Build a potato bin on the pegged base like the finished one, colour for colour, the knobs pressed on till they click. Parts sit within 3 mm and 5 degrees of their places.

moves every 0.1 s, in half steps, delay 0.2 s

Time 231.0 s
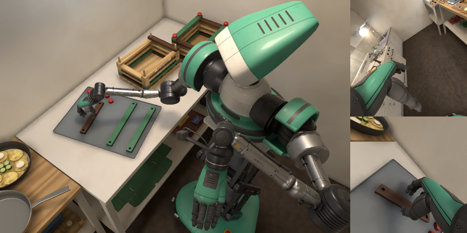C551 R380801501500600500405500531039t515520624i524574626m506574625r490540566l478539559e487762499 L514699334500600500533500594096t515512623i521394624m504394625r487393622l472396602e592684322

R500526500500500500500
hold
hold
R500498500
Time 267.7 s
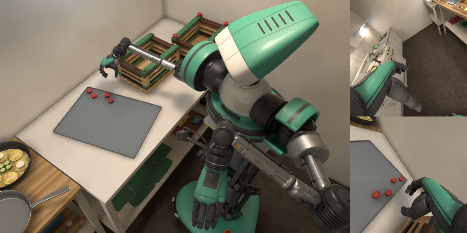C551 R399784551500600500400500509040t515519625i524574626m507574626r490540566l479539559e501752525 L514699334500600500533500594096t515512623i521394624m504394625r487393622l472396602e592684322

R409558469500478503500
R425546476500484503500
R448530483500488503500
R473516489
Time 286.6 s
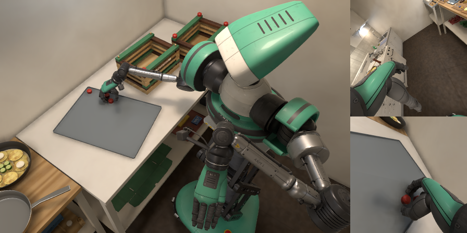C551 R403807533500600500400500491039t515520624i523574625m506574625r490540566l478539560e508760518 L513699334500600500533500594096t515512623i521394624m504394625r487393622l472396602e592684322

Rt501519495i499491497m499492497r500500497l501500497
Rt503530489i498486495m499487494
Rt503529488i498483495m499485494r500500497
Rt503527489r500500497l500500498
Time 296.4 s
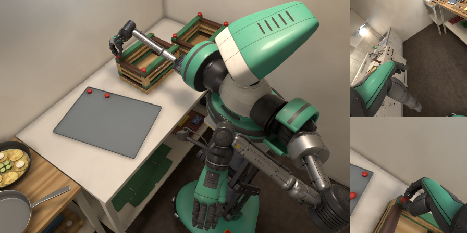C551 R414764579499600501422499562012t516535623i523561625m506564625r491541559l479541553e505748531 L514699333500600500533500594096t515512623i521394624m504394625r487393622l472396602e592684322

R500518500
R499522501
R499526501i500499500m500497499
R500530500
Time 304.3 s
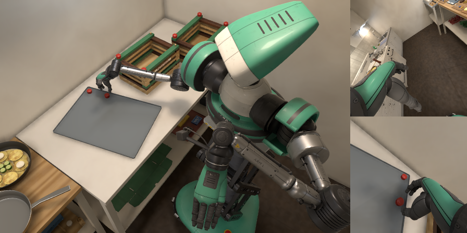C551 R396797543499600500417499557040t515519624i524574626m507574626r490540566l478540559e500759517 L513699334500600500533500594096t515512623i521394624m504394625r487393622l472396602e592684322

hold
R500504500
R500512497
R498522496
R498528496
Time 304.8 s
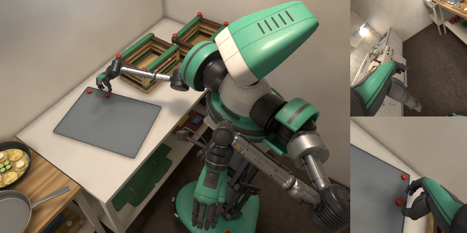C551 R396798543499600500417499557040t515519624i524574626m507574626r490540566l478540559e500759517 L513699334500600500533500594096t515512623i521394624m504394625r487393622l472396602e592684322

R498534496
R500536500
R500522500
R500508500503500500500
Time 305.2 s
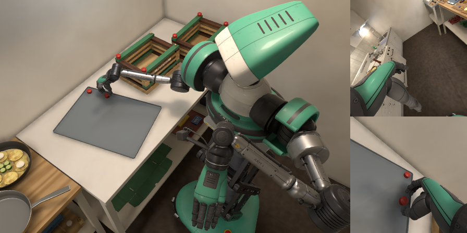C551 R396805542499600500418500557040t515519624i524574626m507574626r490540566l478540559e500760515 L513699334500600500533500594096t515512623i521394624m504394625r487393622l472396602e592684322

hold
R500498500500500500500
hold
Rt500503500i500496500m500496500
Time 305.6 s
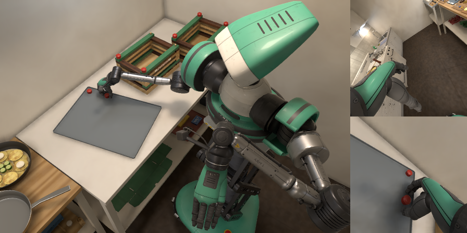C551 R396807542499600501418499557040t515519624i524574626m507574626r490540566l478540559e500760515 L513699334500600500533500594096t515512623i521394624m504394625r487393622l472396602e592684322

R500502500t500508500i500491500m500490500
R500506500t500503500i500496500m500497499
Rt501510498i499495499m499495498r500500499l501500499
Rt500501500i500497500m500497500r500500501l500499500
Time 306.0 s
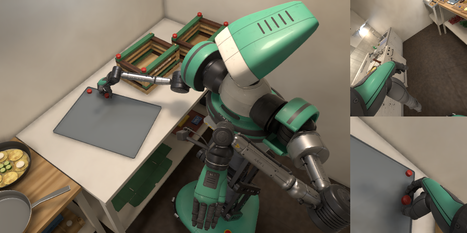C551 R396807542499600501418499557034t515522624i524571626m507571626r490540566l478540559e500760515 L513699334500600500533500594096t515512623i521394624m504394625r487393622l472396602e592684322

Rt500503500i500495500
Rt500496501m500501501r500500501
Rt501509498i499496499m500497498r500500499
Rt502522493i499492497m499491495r500500497l501501498
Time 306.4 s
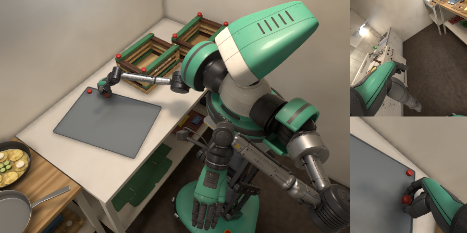C551 R396808542499600501418499557024t515526624i524565626m507565626r490540566l478539559e500760514 L513699334500600500533500594096t515512623i521394624m504394625r487393622l472396602e592684322

Rt503529489i498489495m499487494l501501497
Rt502525491i498488496r500500497
Rt502520494m500490497r500500497l501500498
Rr500500497l501500498
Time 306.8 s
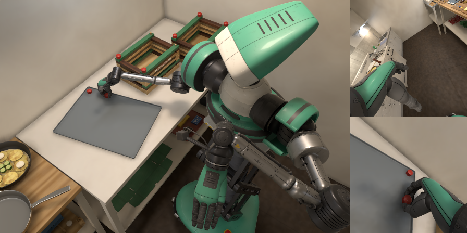C551 R396808542499600501418499557019t516530623i524565625m506564624r490540564l479539558e500760514 L513699334500600500533500594096t515512623i521394624m504394625r487393622l472396602e592684322

R500496500r500500497l500500498
R500482500t501520493r500500497l500500498
R501462501
R505434510t501519494i499489497m500491497r500501497l500501498e503486521
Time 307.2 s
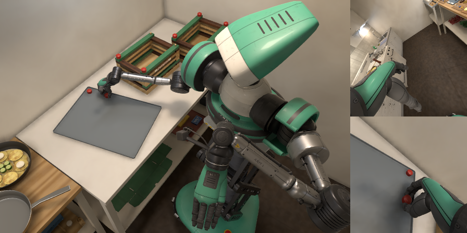C551 R396807542499600501418499557019t516530624i523565625m506564625r490540560l479540555e500760515 L513699334500600500533500594096t515512623i521394624m504394625r487393622l472396602e592684322

R508412521500502500500
R513396530500506500500
R518392540500508500500t502522492i498487496m500489495r499501499l500501499
R519392547500508500500t502524491m500488495l500501499
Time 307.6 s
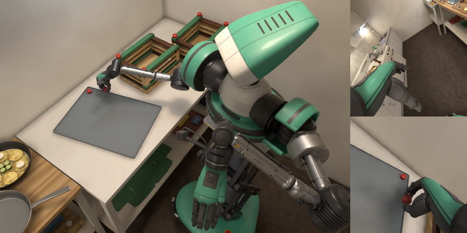C551 R397792545499600501418499558019t515530624i524564625m506564625r490541558l479540552e500757519 L513699334500600500533500594096t515512623i521394624m504394625r487393622l472396602e592684322

R524396554499508499500t502525491i498487496
R531404561499510499500r500501499
R538414569500512500500t502521493i498488496m499490496
R549436580501514499500t502522492m499489496r500501499
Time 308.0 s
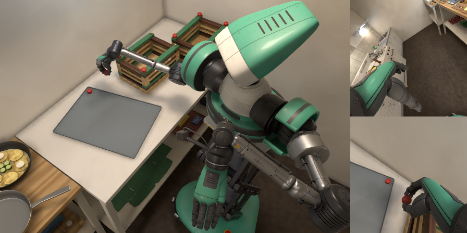C551 R402769556499600500422499563019t515530624i524564625m507564625r490541557l478542551e498751525 L513699334500600500533500594096t515512623i521394624m504394625r487393622l472396602e592684322

R561460587501516499500t502523492r500501499e520486523
R575480587500516500500t502522492e532494518
R585492582500516500500t502519494i499490497m500491497
R593500573501518499500t501514496i499492498m500493498
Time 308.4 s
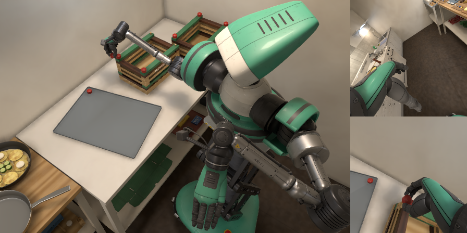C551 R413757573499600501429499571019t515530624i523564625m506564625r490543556l478542551e502749529 L513699334500600500533500594096t515512623i521394624m504394625r487393622l472396602e592684322

R600506566501518499500t501517495i499491497m500492497
R603508556500516500500t501515496m500493497
R607506548500514500500t502517494m500492496
R611506541501514499500t502520493i498490497m500491496
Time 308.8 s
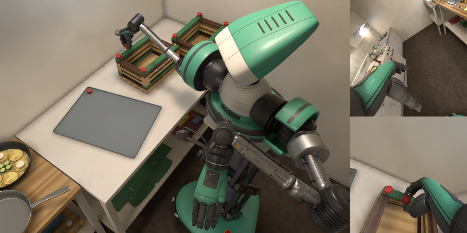C551 R431756587499600501438499578020t515530624i524564625m506564625r490543556l478542551e509751529 L513699334500600500533500594096t515512623i521394624m504394625r487393622l472396602e592684322

R614506535501514499500t502519494i498491498m500492497e562514488
R615506528501514499500t502524491i498488496m500489495
R616506524499514499500t502518494i499490497m500492497
R616506521499512499500t502520493i499489496m499490496
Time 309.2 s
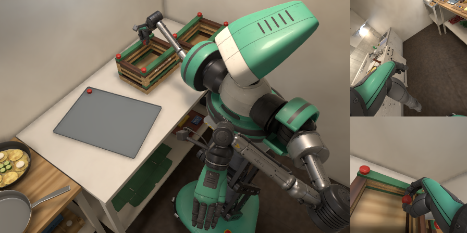C551 R455758597499600502446498584019t515530624i524564625m506564625r490543556l478542551e521754527 L513699334500600500533500594096t515512623i521394624m504394625r487393622l472396602e592684322

R614508520500512500500t502517495i498491497m499492497
R609512517500512500500
R596514513499510499500
R570512509500506497500
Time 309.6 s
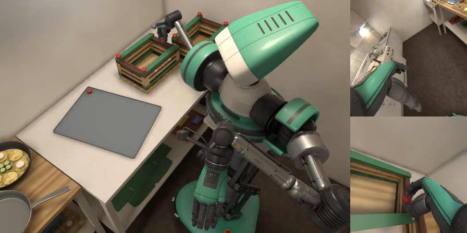C551 R483759602499600502456498590019t515530624i524564625m506564625r490543556l478542551e535757520 L513699334500600500533500594096t515512623i521394624m504394625r487393622l472396602e592684322

R543508506501504499500
R521504503
hold
hold
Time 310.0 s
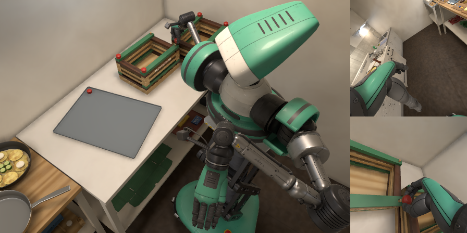C551 R497761604500600502460498592019t515530624i523564625m506564625r490543556l478542551e540758518 L514699334500600500533500594096t515512623i521394624m504394625r487393622l472396602e592684322

hold
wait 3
R494500497499500501500
R487500496500500503500
R484504494500500503500
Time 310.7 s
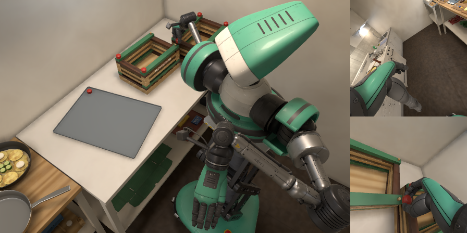C551 R497761604500600502460498592019t515530624i523564625m506564625r490543556l478542551e540758518 L514699334500600500533500594096t515512623i521394624m504394625r487393622l472396602e592684322

R485506492500500503500
R490510493500500503500t501518494
R494510497
R497510500
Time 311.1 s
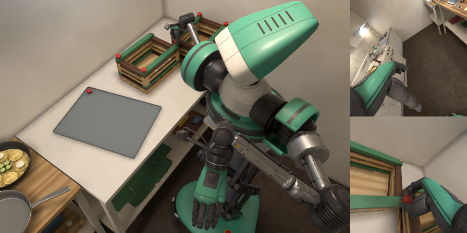C551 R494762603498600502460497592019t515530624i523564625m506564625r490543556l478542551e539759516 L513699334500600500533500594096t515512623i521394624m504394625r487393622l472396602e592684322

R497508500
R500506500
R501504501
R501504501
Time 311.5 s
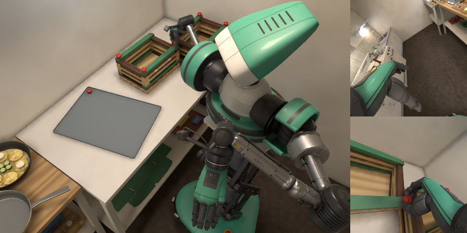C551 R493764603497600502460497592019t515530624i523564625m506564625r490543556l478542551e539760515 L514699334500600500533500594096t515512623i521394624m504394625r487393622l472396602e592684322

R503506500t501520493i499489497m500491497
Rt502523491i499488496m500489496
R501506499t502526490i498486496m500488495
R499506499t501518494i498490497m500491496
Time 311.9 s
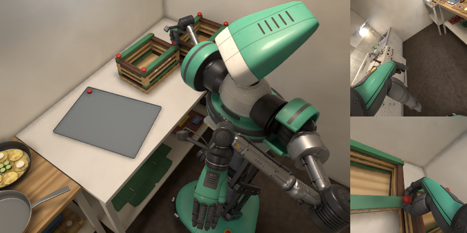C551 R494765603497600502460497592019t515530624i523564625m506564625r490543556l478542551e539760515 L514699333500600500533500594096t515512623i521394624m504394625r487393622l472396602e592684322

R499506501
Rt501516495m500492497
Ri499491497
Rt501516495m500493498
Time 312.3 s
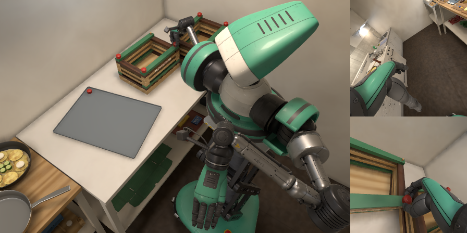C551 R494766603497600502460497592019t515530624i524564625m506564625r490543556l478542551e539760515 L514699334500600500533500594096t515512623i521394624m504394625r487393622l472396602e592684322

Ri499492498
hold
hold
R499502501t501509498i499496499m500496499
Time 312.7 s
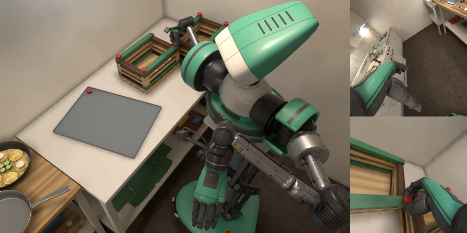C551 R494766603497600502460497592019t515530624i524564625m506564625r490543556l478542551e539760515 L514699334500600500533500594096t515512623i521394624m504394625r487393622l472396602e592684322

Rt500499500i500499500m500499500
Ri500501500m500501500
R500502500t500499500i500502500m500502500
R500498500t500499500i500503500m500503500
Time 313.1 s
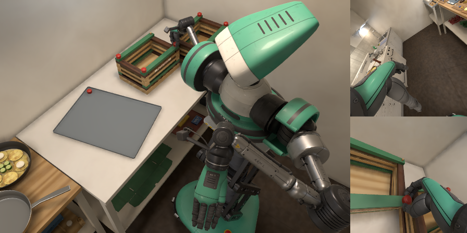C551 R494766603497600502460497592021t515528624i524565626m506564625r490543556l478542551e539760515 L514699333500600500533500594096t515512623i521394624m504394625r487393622l472396602e592684322

R501492499500500497500t500498500i500503500m500503500
R501488499t500497500m500503500
R501490499498500496500i500502500r500499502l500499502
R500494500r500499504
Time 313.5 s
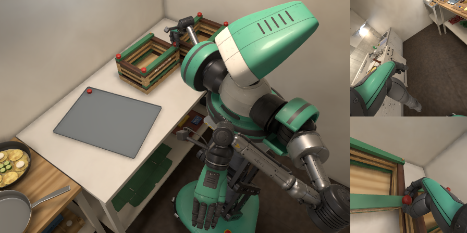C551 R494765603498600502460497592026t514526624i524568626m506568625r490543556l478542551e539760515 L513699334500600500533500594096t515512623i521394624m504394625r487393622l472396602e592684322

Rl501498505
R500498500r500499506l500499503
hold
Rm501501500r500500503l500500502
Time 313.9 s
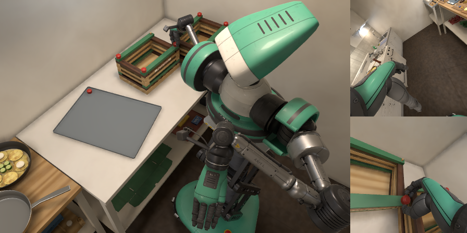C551 R494765603500600501460499592030t514524624i524569626m506569625r490542560l478540555e539759516 L514699334500600500533500594096t515512623i521394624m504394625r487393622l472396602e592684322

Rr500500502
Rt501504501i500494500m500495500r500499503l501499504
hold
Rt500504500i500494500m500495500
Ri499498499m500499499
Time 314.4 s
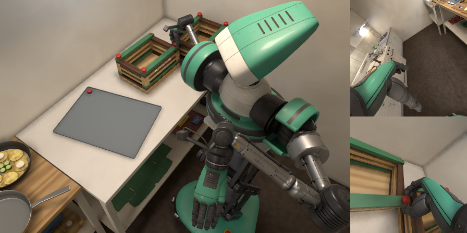C551 R494764602500600501460499592026t515526624i524567626m506568626r490540565l479539558e539759516 L514699334500600500533500594096t515512623i521394624m504394625r487393622l472396602e592684322

Rt501513497i498493498m500494498r500500498l500501499
Rt503523492i498488496m499489495r500500497l501500497
Rt504531487i498484494m499485493
Rt503529488m500487494r500500497l501500497
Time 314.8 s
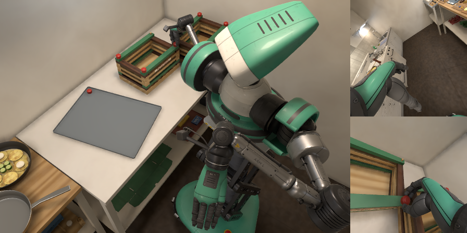C551 R494764603500600501460499592021t515529624i524565625m506565625r490540565l479539559e539759516 L513699334500600500533500594096t515512623i521394624m504394625r487393622l472396602e592684322

Rt503525490i497484495m500487495r500500497l501500497
Rt502516494i498491497m500490496
Rt502510497i498493498m500492497r500500497l500500498
Rt501505499i499496499m500495498r500501498l500501498
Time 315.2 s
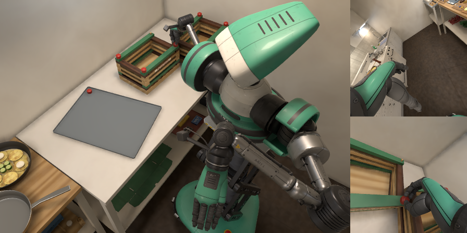C551 R494763602500600502460498592009t515538621i524560624m506563625r490540561l479539555e539759517 L514699333500600500533500594096t515512623i521394624m504394625r487393622l472396602e592684322

R499510501t501499501i499499500m501498499l500501499
R499512501t501498501m501499499r499502500l500501500
R500516500i500499500
R500520500
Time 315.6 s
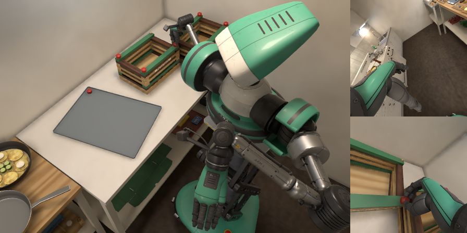C551 R494763602500600502460498592010t515537622i523561625m506563625r491540559l479540553e539759517 L514699333500600500533500594096t515512623i521394624m504394625r487393622l472396602e592684322

R499524501l500500501
R499526501r500500501
R499528501
R499532501
